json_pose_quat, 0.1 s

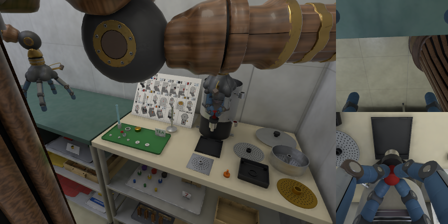R 556 -345 204, 8 0 -100, 71 70 6, 18, tips 0 -18 178, 18 0 178, 1 19 179, -20 1 178. L 354 474 189, 1 0 -100, 68 -74 0, 195, tips 0 110 179, 110 0 179, 0 -110 179, -110 0 179. Base. Camera -147 -403 548, 82 34 -46, 39 -92 2
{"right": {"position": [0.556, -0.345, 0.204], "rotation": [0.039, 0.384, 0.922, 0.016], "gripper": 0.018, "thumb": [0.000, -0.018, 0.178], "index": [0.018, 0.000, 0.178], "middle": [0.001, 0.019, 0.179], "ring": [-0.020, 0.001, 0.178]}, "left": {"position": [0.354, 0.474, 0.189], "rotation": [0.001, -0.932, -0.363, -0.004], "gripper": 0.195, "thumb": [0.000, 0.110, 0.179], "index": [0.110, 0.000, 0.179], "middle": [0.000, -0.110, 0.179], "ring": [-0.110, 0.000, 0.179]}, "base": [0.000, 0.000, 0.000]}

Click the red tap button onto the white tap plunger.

{"right": {"position": [0.557, -0.346, 0.204], "rotation": [0.042, 0.384, 0.922, 0.017], "gripper": 0.003, "thumb": [0.000, -0.002, 0.168], "index": [-0.007, 0.000, 0.162], "middle": [0.000, -0.007, 0.162], "ring": [0.005, 0.000, 0.162]}}
